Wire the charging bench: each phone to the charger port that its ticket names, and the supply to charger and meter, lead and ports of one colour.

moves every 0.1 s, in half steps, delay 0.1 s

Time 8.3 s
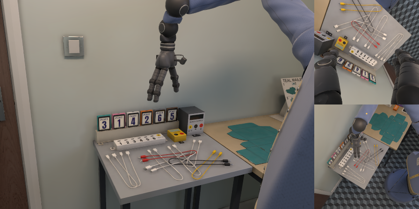C518 R515570525500600500443500418152t500408677i515590678m485590678e614454560

R500498497
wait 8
R500494497t500501500i500499500m500499500
R500486497t500509500i500491500m500491500
R502480496t500512500i500488500m500488500
R501484494t500511500i500489500m500489500
Rt500509499i500490499m500490499
Rt500507499i500489499m500489499
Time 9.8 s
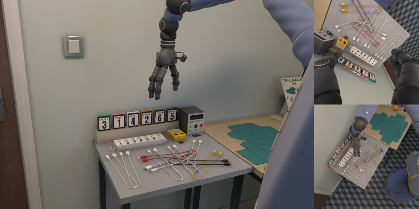C518 R515567525500600500443499418134t500421677i515577679m485577679e615453559

Rt500506500i500489500m500489500
Rt500506500i500488500m500488500
Rt500507500i500488500m500488500
R502496496t500508500i500488500m500488500
R501494494t500508500i500488500m500488500
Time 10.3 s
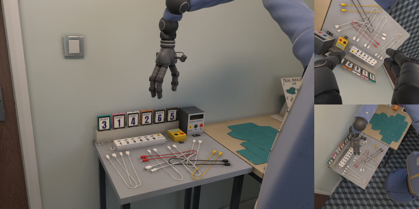C518 R515567525500600500443500418106t500431677i515560678m485560678e615453559

Rt500509500i500488499m500488499
Rt500509500i500488494m500488494
Rt500509500i500488489m500488489
Rt500509500i500487484m500487484
Rt500510499i500489487m500489487
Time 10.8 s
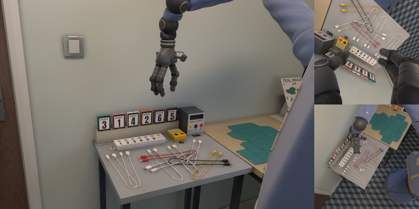C518 R515567525500600500443500418074t500444677i515540670m485540670e615453559

Rt500512493i500489493m500489493
R500494497t500512488i500490498m500490498
R500486497t500512483i500489499m500489499e501492502
R500478497t500512488i500494500m500494500e501482502
R502468496t500509494i500496500m500496500e500474503
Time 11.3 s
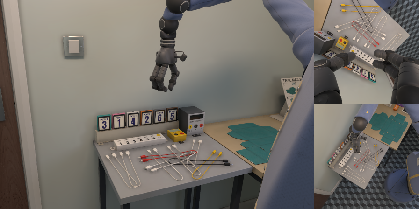C518 R515565525500600500443500418038t500463662i515524660m485524660e615451559

R502462496t500507498e501470504
R500454497t500505500e501462504
R500448497t500505500e501458502
R500444497t500503500i500499500m500499500e503456500
R499448496t500506498i500496498m500496498e501458502
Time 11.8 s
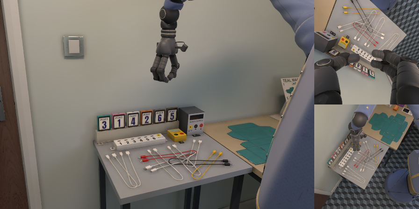C518 R515554525500600500443500418026t500473659i515521660m485521660e615440559

R499450496t500504500i500499500m500499500e501460502
R500456497t500504499i500498499m500498499e501464504
R502456496t500506497i500495498m500495498e501464504
R502454496t500500501i500502501m500502501e501462504
R500454497e500460503
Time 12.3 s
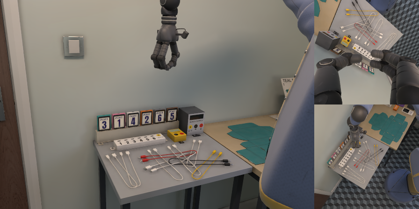C518 R515543525500600500443500418015t500480656i515517659m485517659e615428559

R500454497t500497502e500460503
R499452496e501460502
R501454494e502462503
R502456496e501464504
R500454497e501462504
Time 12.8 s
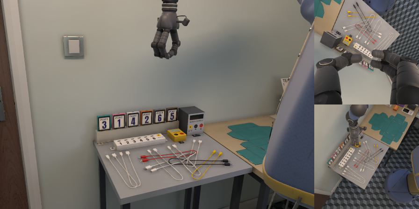C518 R515531525500600500443500418021t500477658i515521660m485521660e615417559

R500454497e500462503
R500456497e500462503
R502456496e501462504
R501452494e501460504
R499452496e500458503
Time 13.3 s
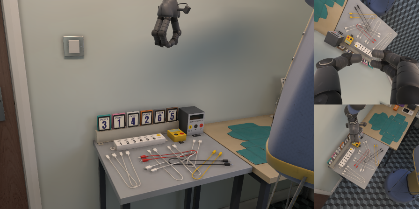C518 R515520525500600500443500418021t500477658i515521660m485521660e615406559

R500454497e500460503
R500454497e502462503
R502454496e502464503
R502456496e501464504
R499454496e500460503
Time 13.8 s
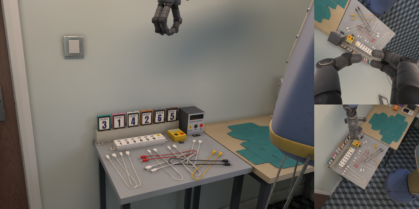C518 R515508525500600500443500418021t500477658i515521660m485521660e615394559

R499454496e500460503
R499454496e501462504
R502454496e501462504
R502456496e501460504
R502462496e499462506
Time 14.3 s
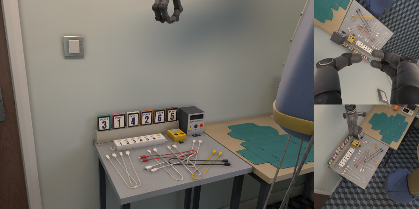C518 R515496525500600500443500418021t500477658i515521660m485521660e615383559

R500470497e499470506
R499478496e501484504
R499486496e501496504
hold
hold
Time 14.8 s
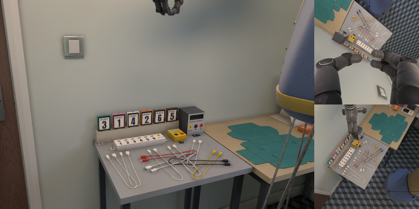C518 R515492525500600500443500418021t500477658i515521660m485521660e615377559

hold
hold
hold
B499505498
B497514496
B495525492
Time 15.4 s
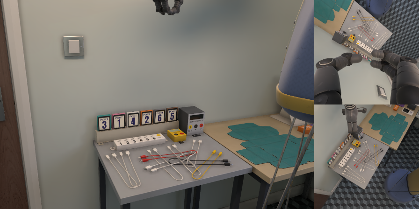C518 R515492525500600499443499418021t500477658i515521660m485521660e615377557

B493535489
B492544486
B490552484
R500498497 B489558482
B488563480
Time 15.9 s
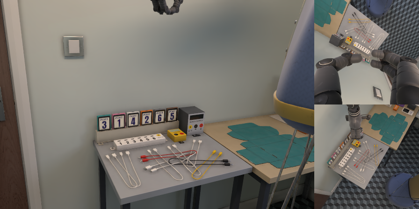C518 R512491508500600500439500421021t500477658i515521660m485521660e613377535

B488567479
B487570479
B487569479
B487568479
B488565480
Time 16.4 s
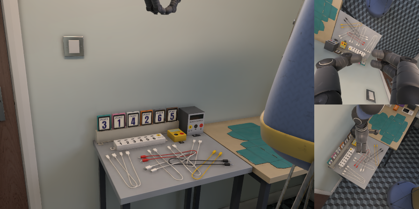C518 R507491484500600500433500426021t500477658i515521660m485521660e609377502

B489560481
B490553483
B491545486
B493536489
B495526492
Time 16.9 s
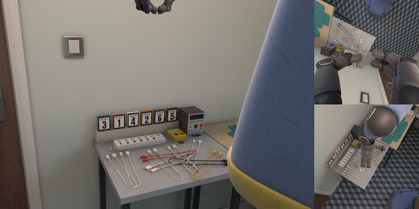C518 R501492464500600500429500430021t500477658i515521660m485521660e606378479

B497516495
hold
hold
hold
hold
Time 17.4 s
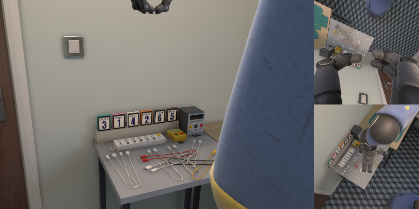C518 R500492461500600500428499431021t500477658i515521660m485521660e605378475

hold
hold
hold
R500498497
R500500500
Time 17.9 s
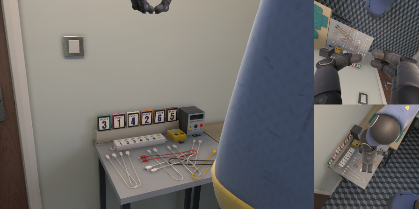C518 R500491460500600500428500431021t500477658i515521660m485521660e604377475

R497502500498498501500
R492502496
R491504494500498503500
R488504494500496503500
R488504494500496503500
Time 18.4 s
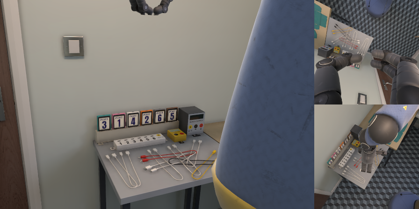C518 R498493461498600499429498430021t500477658i515521660m485521660e604379476

R487506495498496501500e496520512
R485508496498496504500e496526515
R482510496498494504500e497526517
R481510494498494504500
R481512494498494504500
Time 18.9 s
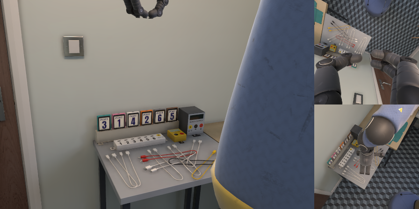C518 R494496461496600497432495427021t500477658i515521660m485521660e601383478

R478512493496494505500
R475512493496492505500e496532518
R475514493497492507500e497536520
R474518494497492507500e497536520
R474518494496492508500e496534518
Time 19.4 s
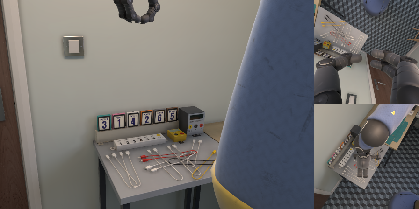C518 R488500460492599494437490423021t500477658i515521660m485521660e599389481

R471518494496492508500e494536519
R471518494496492508500e494538519
R468520493496492508500e493540517
R468522493496490508500e494542519
R469522495497490510500e494544519
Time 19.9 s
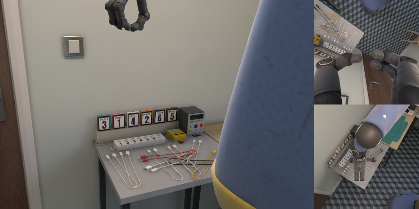C518 R480505459487598489444483419021t500477658i515521660m485521660e596398485

R467522494495492511500e497546520
R467524494495492511500e496548518
R467526494495492511500e496550518
R465526496496492512500e496552518
R463526497496492512500e496552518
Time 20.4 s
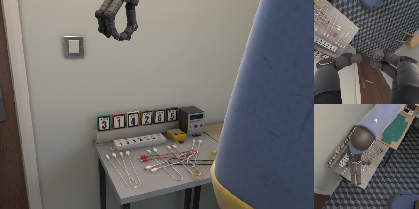C518 R471512459479596484453476415021t500477658i515521660m485521660e594409490

R465528496496492512500e494554516
R464530498496492512500e497558517
R464530498496492512500e497562517
R466530500496492512500e499560516
R466532500498492514500e499556513
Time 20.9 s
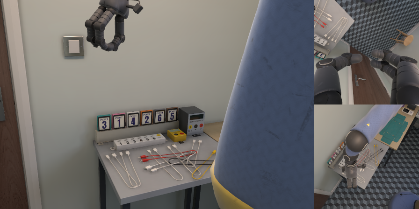C518 R460521459471593478463468413021t500477658i515521660m485521660e591422493

R466532500498494514500e502562513
R467532502498494514500e501564512
R466534504498494514500e500564510
R467536506498496514500e501566509
R469538508498496514500e507566510
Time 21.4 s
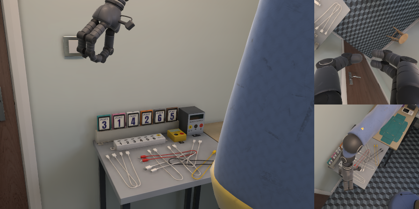C518 R452530461463589474471462412021t500477658i515521660m485521660e590437496

R470538509499496516500e507566507
R473540510500498514500e510568507
R475542513500498514500e512572506
R476542515500498514500e511572505
R479546515500500514500e510572503
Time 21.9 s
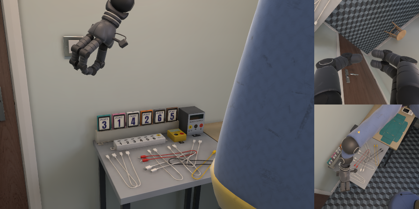C518 R444541465453584472479459411021t500477658i515521660m485521660e592454497

R478544518502502513500e512570499
R481548518502502513500e509566499
R483548522504502512500e512570496
R482546523505502514500e511570495
R483546524506504513500e514570492
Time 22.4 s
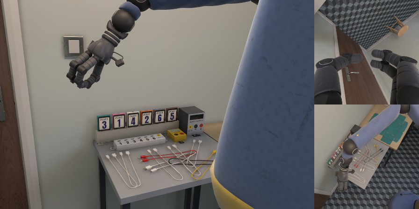C518 R439553471444579474483458411021t500477658i515521660m485521660e594471497

R481542526508504514500e513570491
R480538527509506513500e512570489
R476536529512508514500e508570487
R475530530514508512500e507568485
R473526531515510511500e503568483
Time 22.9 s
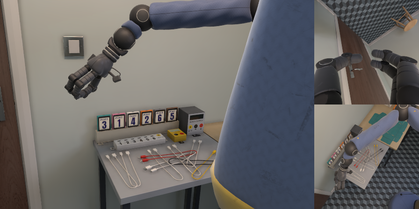C518 R433564479435574482483463408021t500477658i515521660m485521660e596487494

R473520534517512510500e502568482
R475518537520514510500e502570479
R479516539519514509500e504570478
R486516542519516506500e504570475
R491516546519518506500e506570474
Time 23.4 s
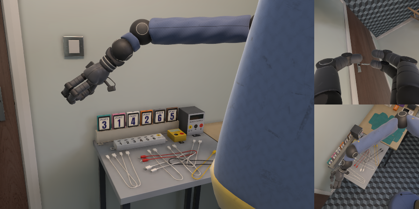C518 R427570490429570500476476406021t500477658i515521660m485521660e597504489

R496518547518518504500e507568473
R503522549518520502500e506568471
R512522551517520500500e507566468
R520524552516520498500e508564467
R528528554517522496500e510564466
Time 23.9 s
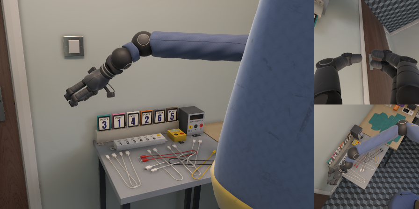C518 R429577507430568524460491409021t500477658i515521660m485521660e599521481

R537534552514522492500e511564463
R544536552513524491500e512562462
R552538552512524489500e515558462
R558540550511524487500e514558461
R562540549508526487500e513558459
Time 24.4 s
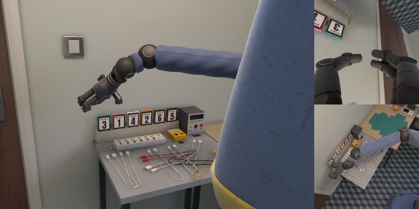C518 R440586520441570542444503417021t500477658i515521660m485521660e603536472

R569538552508530487500e509558457
R575532554507534485500e502558454
R575522554504540485500e490556451
R566506548501544487500e474550453
R556492541497546490500e461542459
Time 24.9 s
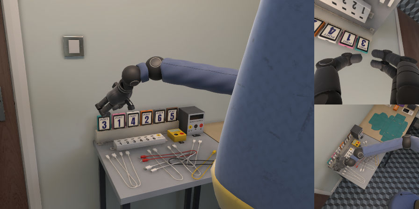C518 R460595536465574558424514437021t500477658i515521660m485521660e603551459

R548484532494546492500e450536464
R541476523492546496500e444528469
R533472511492546496500e441522473
R528472505492544496500
R523476498490540497500
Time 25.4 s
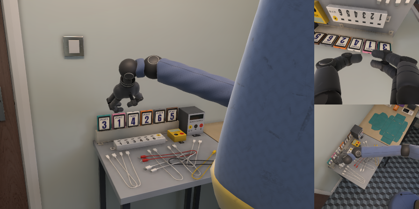C518 R472592543492579560406514470021t500477658i515521660m485521660e590560450

R521480495488536496500
R517486490487530495500
R512492486487524495500
R507498485484520494500
R500506483482514496500
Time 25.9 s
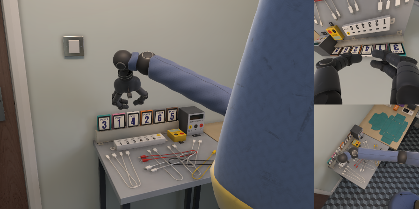C518 R479590542510586550401515494021t500477658i515521660m485521660e576563442

R494514482481506494500
R490518480482500496500
R486522480480496497500
R481526480480492497500
R475526479480488500500e456494487
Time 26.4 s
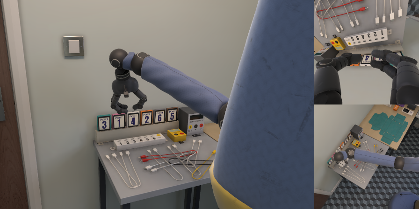C518 R477596537514593533402517493021t500477658i515521660m485521660e562564436

R472528478481486501500
R475532479483484500500
R471530476484482502500
R472530478485484503500
R471526476486484505500
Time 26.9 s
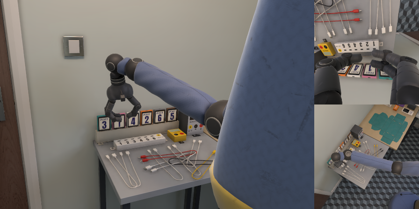C518 R470605532510598518404514477021t500477658i515521660m485521660e553563431

R472524478488484504500e476496490
R472522478488484504500
R478522479491486504500
R478518479492486506500
R479518478492488503500
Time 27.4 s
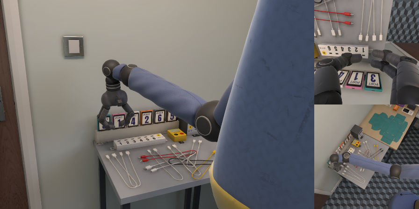C518 R462613526504600507408507461021t500477658i515521660m485521660e546563427

R480514482492490503500
R483512483495490503500
R486512483495492503500
R487508485495492503500
R489504488497494502500
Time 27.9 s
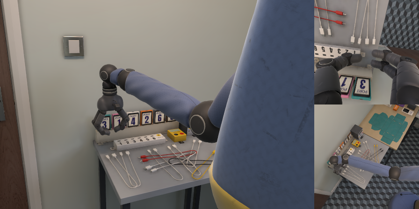C518 R458617523501600502412502453021t500477658i515521660m485521660e542562425

R492504489497494502500
R493504490
R495500493498498501500
hold
hold
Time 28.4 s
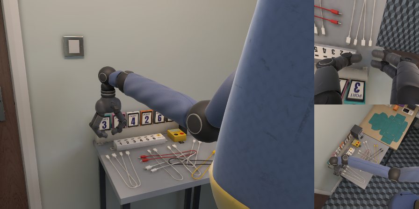C518 R456619521500600500413500450021t500477658i515521660m485521660e541562424

R499496496
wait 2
R504508502
R509522506
R513540508
R516550508e519500513
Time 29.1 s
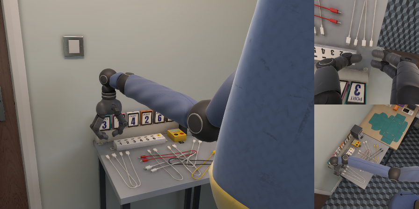C518 R457624522500600500413500450021t500477658i515521660m485521660e543562426

R512544506
R507530500
R503512498
hold
hold
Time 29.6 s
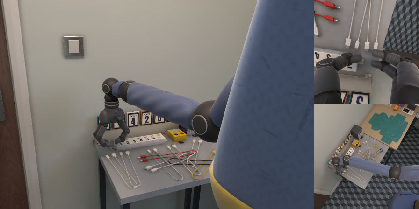C518 R459631523500600500413500450021t500477658i515521660m485521660e545563426

hold
hold
R510504480
R521510461
R530522442502502499500
R532526438
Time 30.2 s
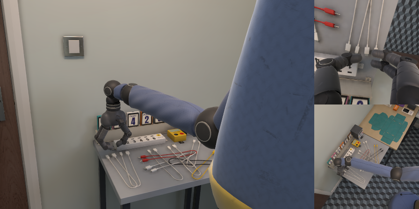C518 R464635515500600501413500451021t500477658i515521660m485521660e549568420

R526532450500502500500
R515530470500502500500
R506524488
R502520496
R496508505
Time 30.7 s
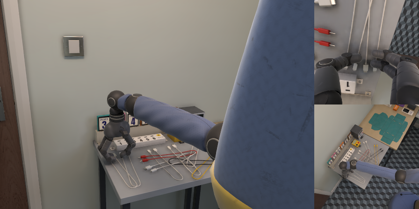C518 R467642510500600501412501452021t500477658i515521660m485521660e554573414

R493502507
R493498510
R493498510
R492496513
R492498513
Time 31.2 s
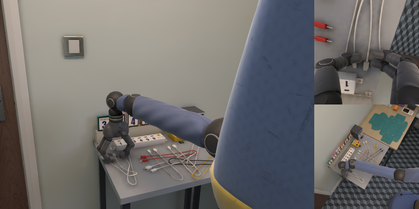C518 R465642514500600500412501452021t500477658i515521660m485521660e552571418

R494496509
R496496505
hold
hold
hold
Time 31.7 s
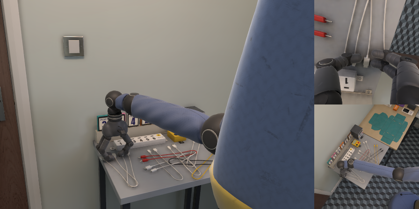C518 R464642515500600501412500452021t500477658i515521660m485521660e551570419

hold
hold
R499500496500506500500
R498504494500514500500
R497508492500516500500
R498510494
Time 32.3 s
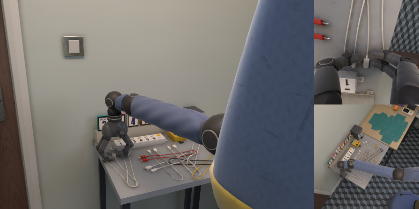C518 R464643515500600500409500459021t500478658i515521660m485521660e551570419

R499510496
Rt500499501
Rt500499502
hold
R502510496t500504501i500495500m500495500
Rt500504501
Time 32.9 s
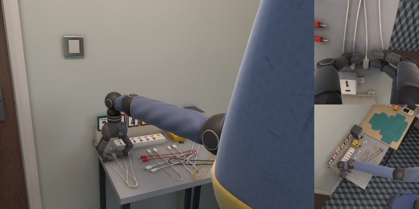C518 R463644515500600501408500460016t500480658i515519660m485519660e551570419

R502508496t500504501
Rt500499501i500499500m500501500
Rt500502499i500497499m500498499
R502508496t500506497i500494498m500495498
Rt500508496i500493497m500493497
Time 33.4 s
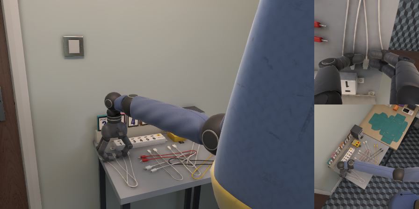C518 R463644515500600501408500460009t500483657i515515658m485516659e551570419

Rt500507497m500493498
R502508496t500507497i500496499m500492498
hold
R502510496t500507497
Rt500508497m500491498
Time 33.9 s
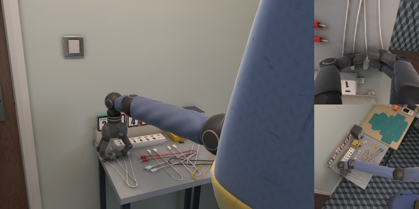C518 R463644515500600501408500460006t500485657i515510657m485516658e551570419

hold
hold
hold
hold
hold
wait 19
